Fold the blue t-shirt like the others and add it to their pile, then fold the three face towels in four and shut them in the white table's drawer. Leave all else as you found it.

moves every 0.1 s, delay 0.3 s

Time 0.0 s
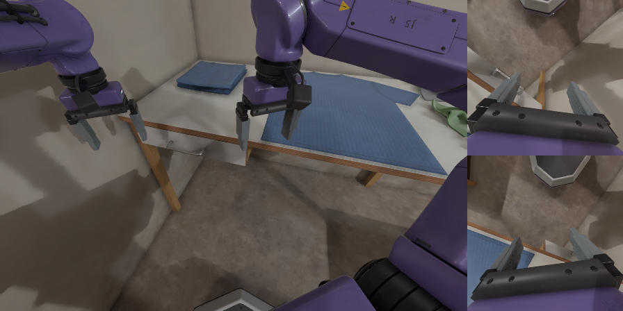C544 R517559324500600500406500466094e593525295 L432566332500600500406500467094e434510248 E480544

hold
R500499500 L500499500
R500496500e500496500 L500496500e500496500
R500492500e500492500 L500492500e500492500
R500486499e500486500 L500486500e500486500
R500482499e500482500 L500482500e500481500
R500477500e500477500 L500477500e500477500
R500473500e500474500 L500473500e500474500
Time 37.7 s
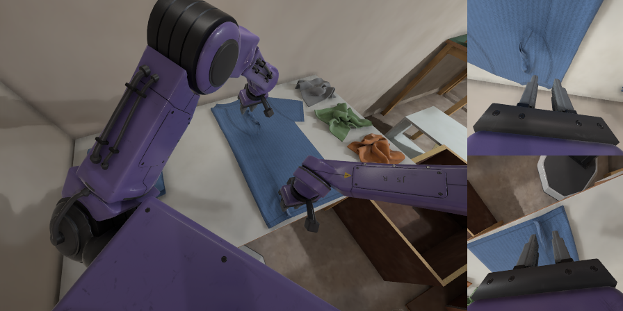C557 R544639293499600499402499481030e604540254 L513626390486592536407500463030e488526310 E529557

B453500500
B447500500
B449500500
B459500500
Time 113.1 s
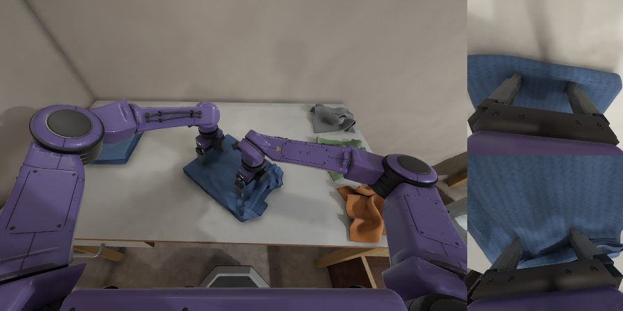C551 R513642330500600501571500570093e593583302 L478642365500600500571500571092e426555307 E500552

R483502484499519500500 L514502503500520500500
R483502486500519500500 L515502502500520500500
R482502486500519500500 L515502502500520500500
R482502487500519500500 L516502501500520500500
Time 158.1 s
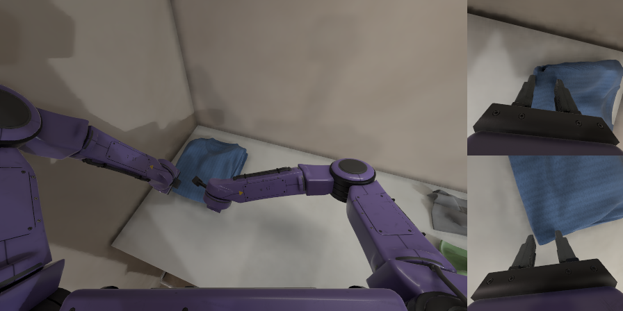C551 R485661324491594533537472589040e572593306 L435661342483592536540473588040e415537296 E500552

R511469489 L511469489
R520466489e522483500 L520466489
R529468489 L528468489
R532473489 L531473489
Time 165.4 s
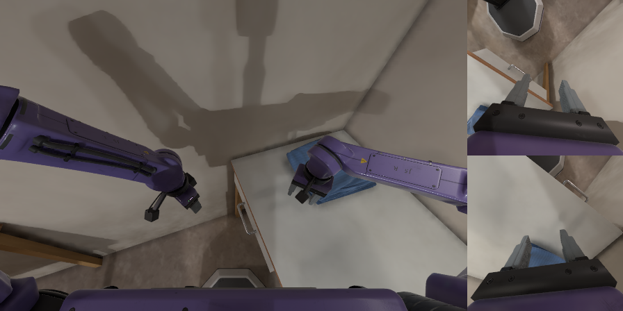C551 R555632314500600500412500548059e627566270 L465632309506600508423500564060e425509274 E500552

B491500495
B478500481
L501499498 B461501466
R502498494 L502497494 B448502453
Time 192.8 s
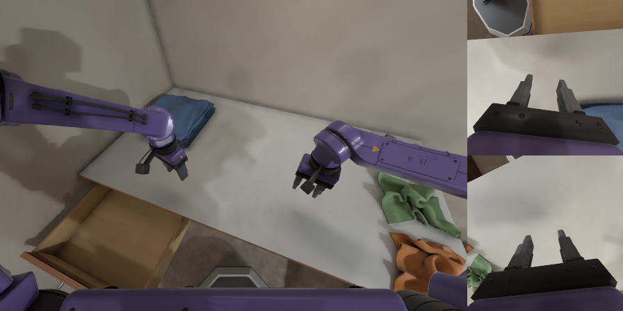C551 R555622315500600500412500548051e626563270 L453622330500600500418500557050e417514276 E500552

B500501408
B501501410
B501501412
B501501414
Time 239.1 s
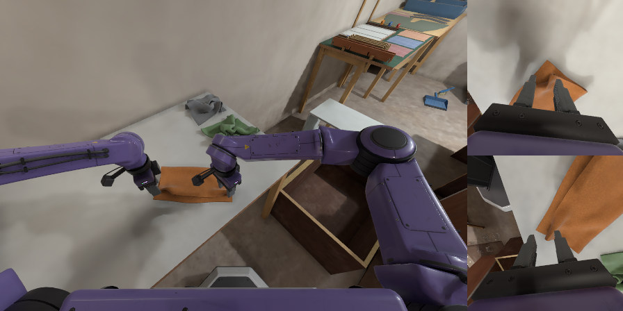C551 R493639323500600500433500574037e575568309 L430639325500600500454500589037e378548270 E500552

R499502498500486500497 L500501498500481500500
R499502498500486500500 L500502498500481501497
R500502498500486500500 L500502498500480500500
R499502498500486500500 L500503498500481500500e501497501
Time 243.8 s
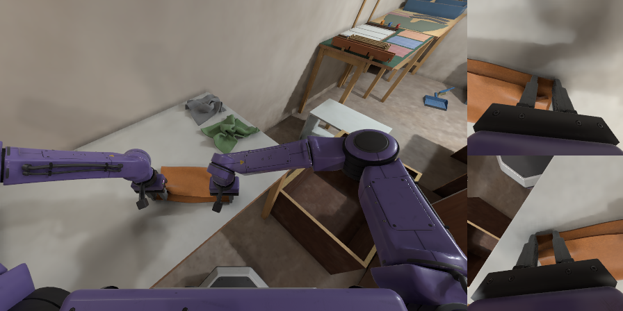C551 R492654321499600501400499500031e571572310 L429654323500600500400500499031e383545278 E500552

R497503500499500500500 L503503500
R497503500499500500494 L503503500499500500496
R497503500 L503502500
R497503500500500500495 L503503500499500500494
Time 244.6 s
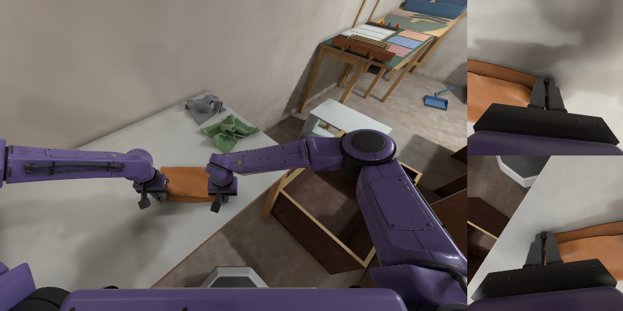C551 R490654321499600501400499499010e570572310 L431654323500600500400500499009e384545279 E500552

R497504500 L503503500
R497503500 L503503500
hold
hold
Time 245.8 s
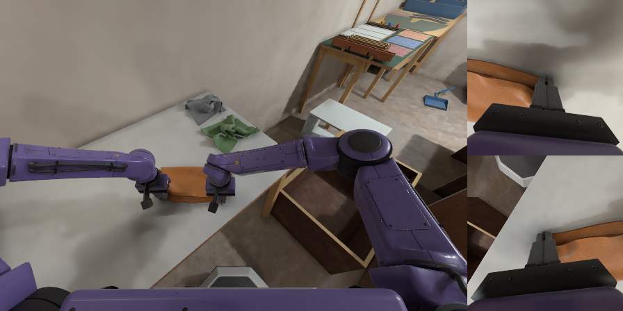C551 R489654321499600501400499500005e568572310 L433654323500600501400500498005e386544280 E500552

R500489505 L500489501499501500500
R500478508499500499500 L500478503
R499468510 L500468504
R500462510 L500462504e495487484
R500460510499500500500 L500460504500501500500e496488484
R500459510 L500460505e497489485
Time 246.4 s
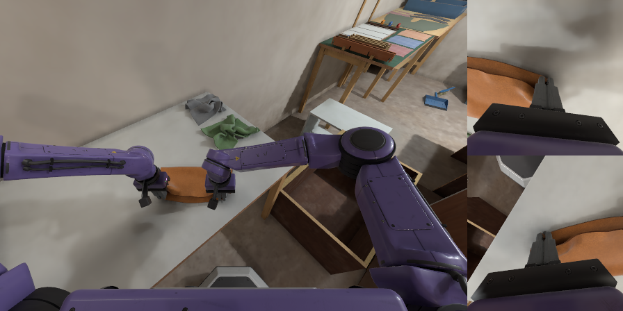C552 R489650322500600500400500500005e568570309 L433649323500600500400500499005e386543278 E500552

R500459510 L500460506e499488487
R500459509 L500460508e500488488
R500459509 L501459508e502488490
R500459508 L500459509e503488491
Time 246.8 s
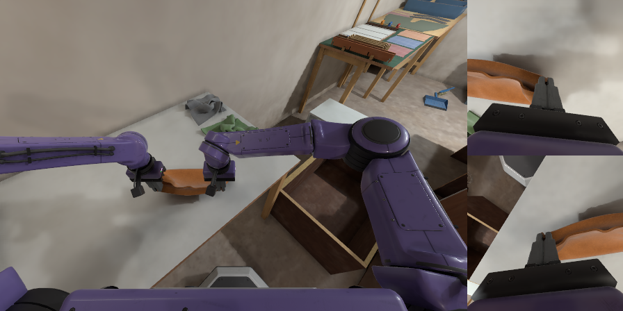C551 R489636325500600499400500499005e569563309 L433636325500600500400500500005e384539273 E500552

R500459508 L500459508e504487491
R500459506 L500460507e504488491
R500459505 L500459506e504488491
R500459503 L500459504e505488491
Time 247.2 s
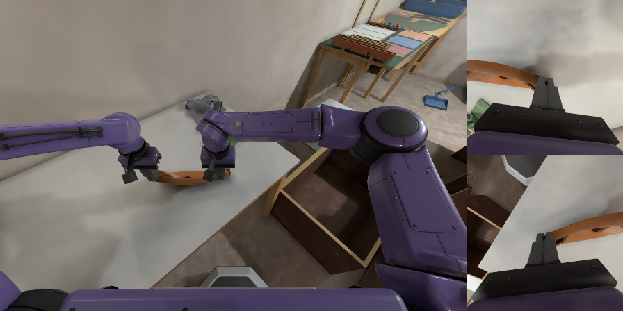C551 R489623328500600499400500499005e569556308 L433623328500600500400500500005e384535269 E500552

R500459502 L500459502e504488490
R500459500 L500459501e505488490
R500459499 L500459500e505488490
R500459499 L500459499e506488490
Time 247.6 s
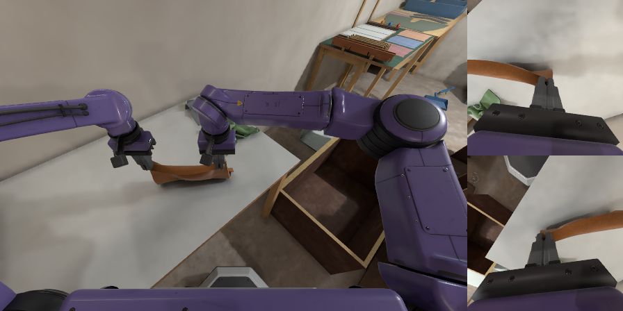C551 R489609330500600499400500499005e569549306 L433609330500600500400500500005e385531265 E500552

R500459498 L501459498e503493492
R500459498 L501459498e498500494
R500459497 L501459497e495505498
R500458496 L500459496e494507499
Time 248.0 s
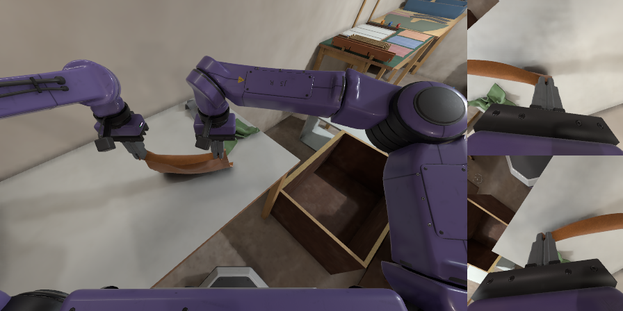C551 R489596330500600499400500499005e568543304 L433596330500600500400500500005e386527261 E500552

R500460495 L499460495499500500500e494507501
R500465495 L499465495e496506502
R500473495 L500473496e497505502
R500484497 L500484497e498503502
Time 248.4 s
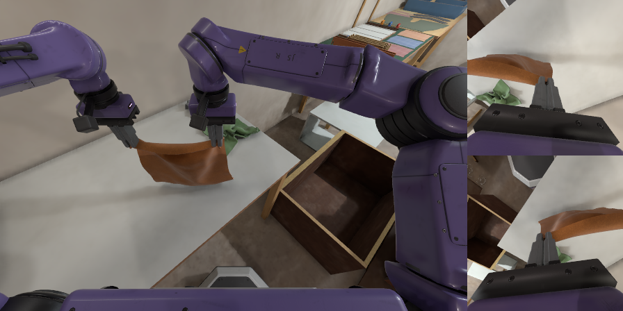C551 R489582329500600499400500499005e567536300 L433582328500600500400500500005e385527260 E500552

R500492499
hold
hold
hold
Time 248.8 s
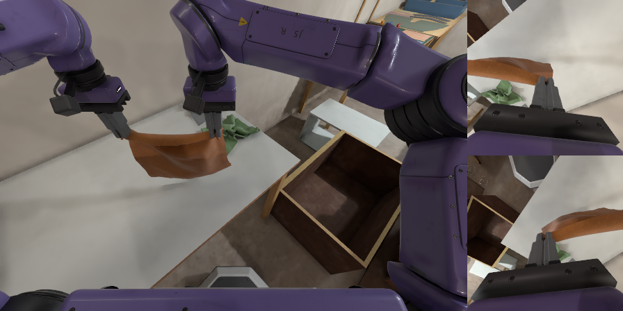C551 R489573328500600499400500499005e566531298 L433573327500600500400500500005e384529260 E500552

hold
hold
hold
hold
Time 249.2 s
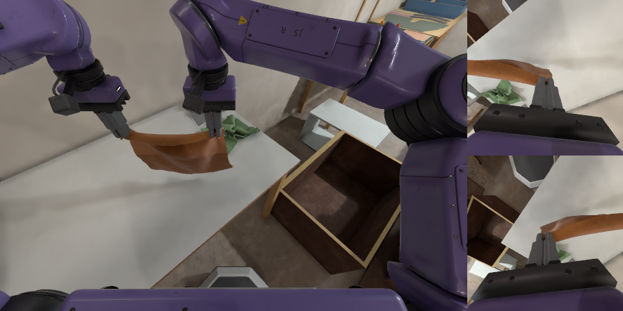C551 R489573328500600499400500499005e566531297 L433573327500600499400500500005e384529260 E500552

hold
hold
hold
hold
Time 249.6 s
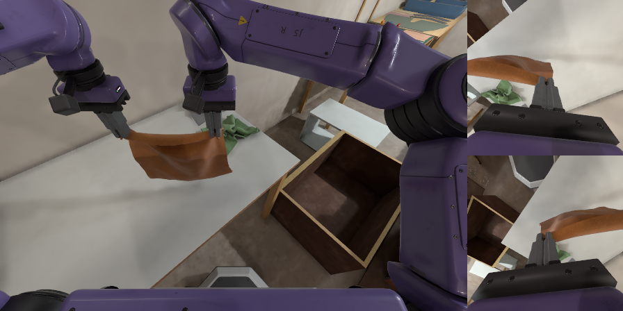C551 R489573328500600499400500499005e566531297 L433573327500600499400500500005e384529260 E500552

hold
hold
hold
hold
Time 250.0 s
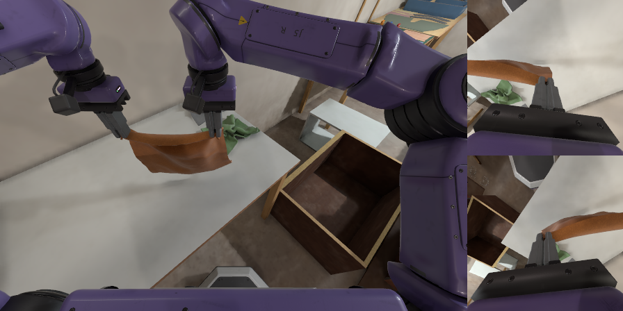C551 R489573328500600499400500499005e566531297 L433573327500600499400500500005e384529260 E500552

hold
hold
hold
hold
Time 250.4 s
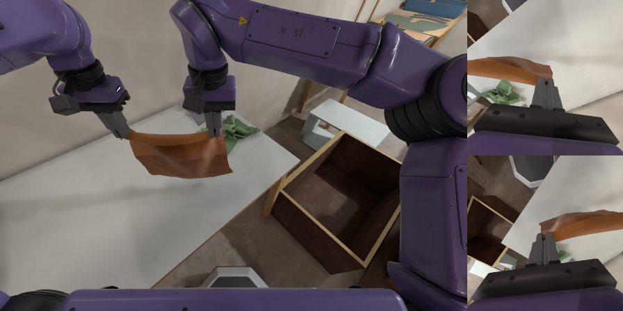C551 R489573328500600499400500499005e566531297 L433573327500600499400500500005e384529260 E500552

hold
hold
hold
hold
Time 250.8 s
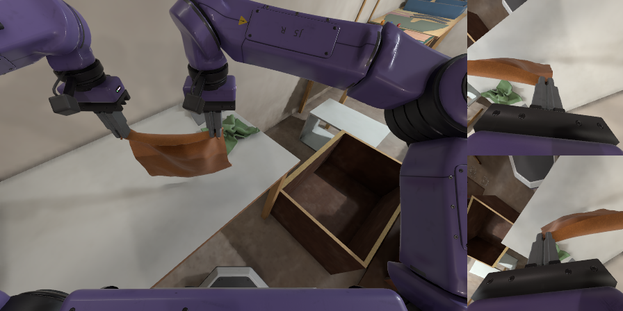C551 R489573328500600499400500499005e566531297 L433573327500600499400500500005e384529260 E500552

hold
hold
hold
hold
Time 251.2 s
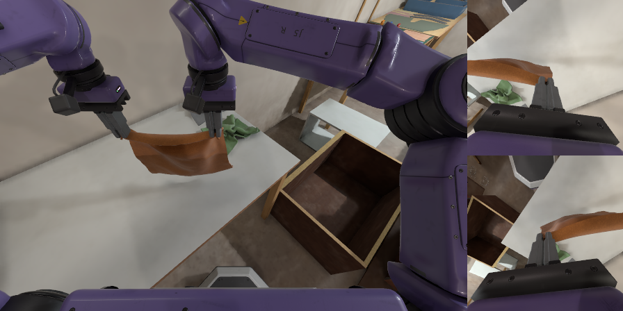C551 R489573328500600499400500499005e566531297 L433573327500600499400500500005e384529260 E500552

hold
hold
hold
hold
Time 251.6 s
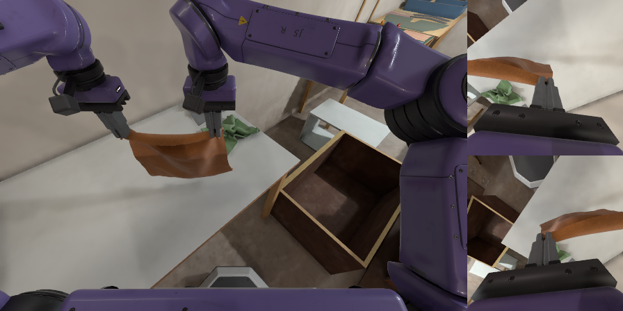C551 R489573328500600499400500499005e566531297 L433573327500600499400500500005e384529260 E500552

hold
hold
hold
hold
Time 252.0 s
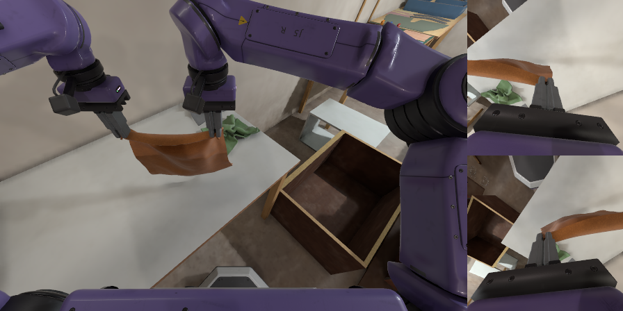C551 R489573328500600499400500499005e566531297 L433573327500600499400500500005e384529260 E500552

hold
hold
hold
hold
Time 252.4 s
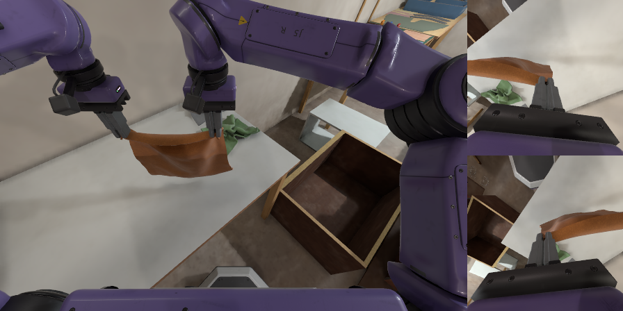C551 R489573328500600499400500499005e566531297 L433573327500600499400500500005e384529260 E500552

hold
hold
hold
hold
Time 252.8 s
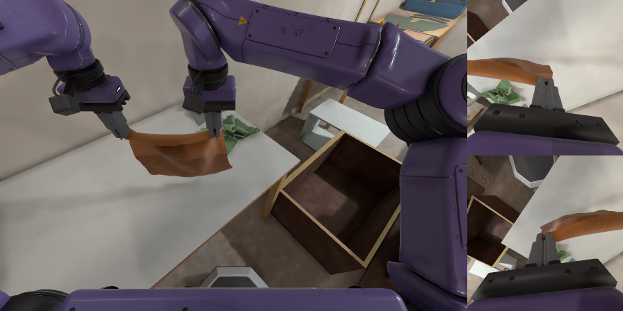C551 R489573328500600499400500499005e566531297 L433573327500600499400500500005e384529260 E500552

hold
hold
hold
hold
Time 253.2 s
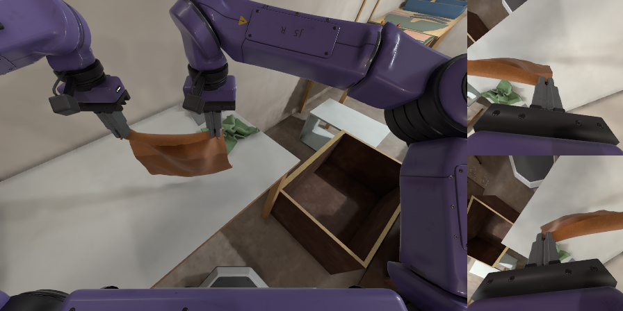C551 R489573328500600499400500499005e566531297 L433573327500600499400500500005e384529260 E500552

hold
hold
hold
hold
hold
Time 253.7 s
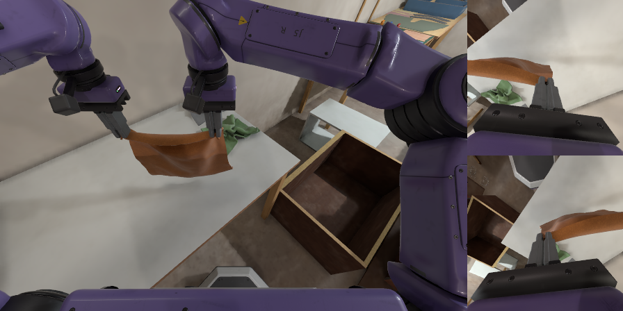C551 R489573328500600499400500499005e566531297 L433573327500600499400500500005e384529260 E500552

hold
hold
hold
hold
hold
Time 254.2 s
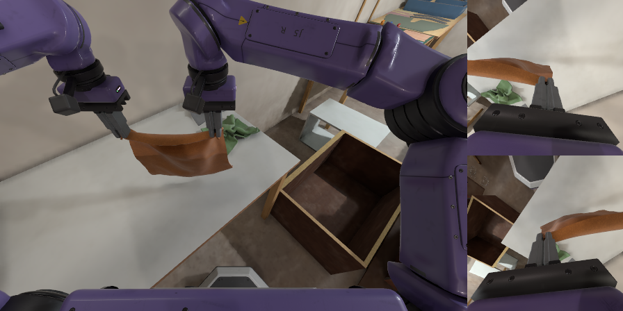C551 R489573328500600499400500499005e566531297 L433573327500600499400500500005e384529260 E500552

hold
hold
hold
hold
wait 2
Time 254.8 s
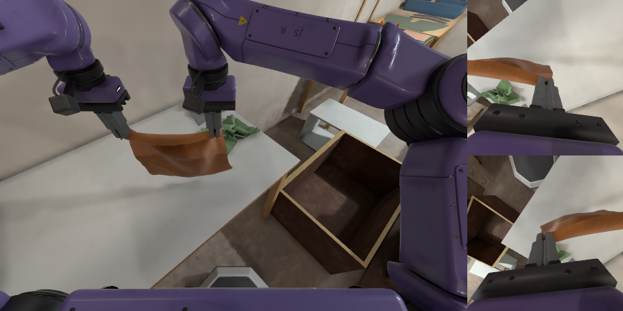C551 R489573328500600499400500499005e566531297 L433573327500600499400500500005e384529260 E500552

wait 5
B503500500
B515500500
B531500500
B546500500
B552500501
B551500501
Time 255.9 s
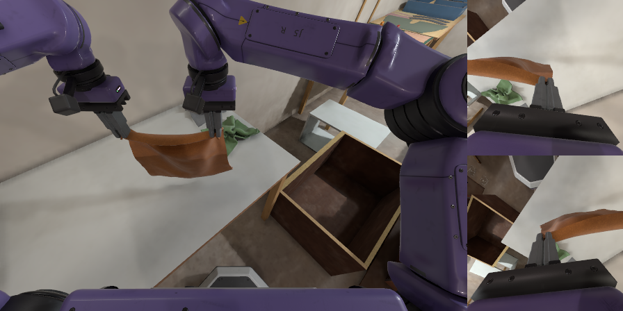C551 R489572328500600500400500499005e566531298 L433573328500600500400500500005e384529261 E500552

B541500501
B525500500
hold
hold
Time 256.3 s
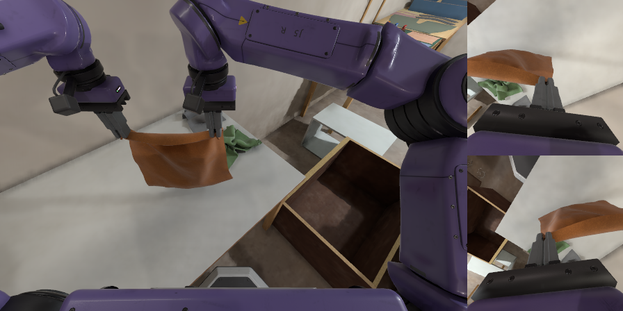C552 R489573327500600499400500499005e566531293 L433574327500600499400500500005e384529256 E500552

hold
hold
hold
hold
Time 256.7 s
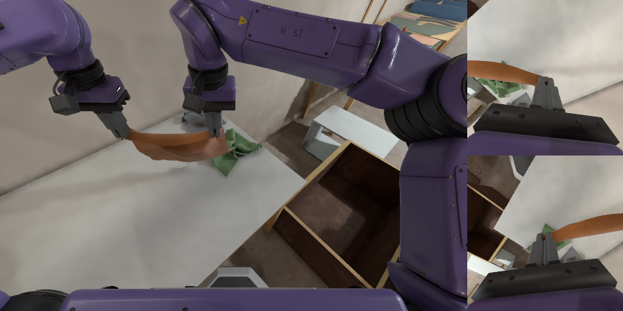C551 R489573328500600499400500499005e566531298 L433573327500600499400500500005e384529261 E500552

hold
hold
R500499497 L500499498
R498501494499500500500 L498501494499500500500e495506498
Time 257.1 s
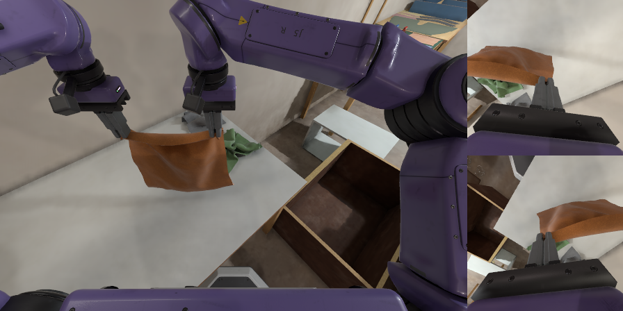C552 R489573328500600499400500499005e566531297 L433573327500600499400500500005e384529260 E500552

R497502487498500500500 L495502487498500500500e489512496
R494504477497500500500 L492504476497500500500e483521493
R493506469496500500500 L489506469496500500500e479527490
R492510466495500500500 L489510466495500500500e479529489
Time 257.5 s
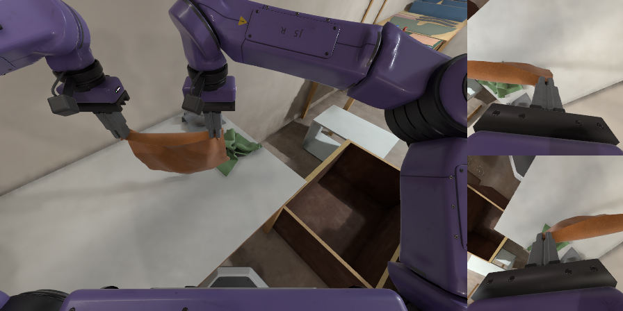C551 R488573327500600499400500499005e566531297 L432573326500600499400500500005e383529260 E500552

R493513467495500500500 L490513467495499500500e481529490
R495516471495500500500 L493516471494499500500e484526491
R497518473494500500500 L495518474493499500500e488521492
R499522477492500500500 L497522477491500500500e492516495
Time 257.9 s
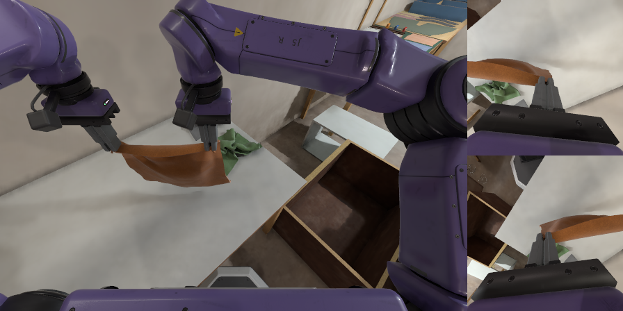C551 R486575317500600494400500499005e566532298 L429575317500600495400500500005e377537257 E500552

R500526480490500500500 L499526479489500500500e494513498
R500530482488500500500 L500530481488500500500
R500532482487500500500 L501532482488500500500
R500532481487500500500 L501532482488500500500
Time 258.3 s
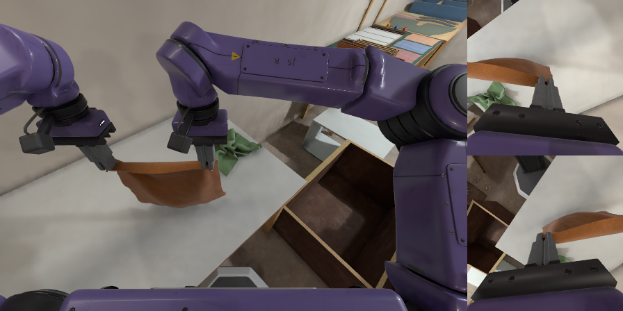C551 R485582308500599487400500499005e567535300 L427582308500599487400500499005e373545254 E500552

R501531479488500500500 L501530480488500500500
R501529478488500500500 L500529478488500500500
R501528477488500500500 L500528476488500500500
R500528477488500500500 L500527476488500500500
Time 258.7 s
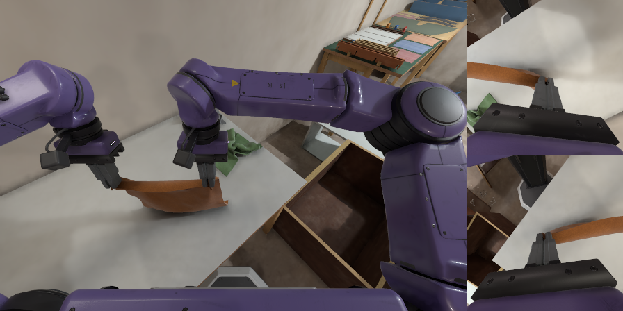C551 R485592302501596473400500499005e568543304 L428592302500596474400500499005e371549254 E500552

R500527476488500500500 L500527476488500500500
R500527476489500501500 L500527476489500500500
R501526475489500501500 L500527476489500500500
R501526475490500500500 L501526475490500500500
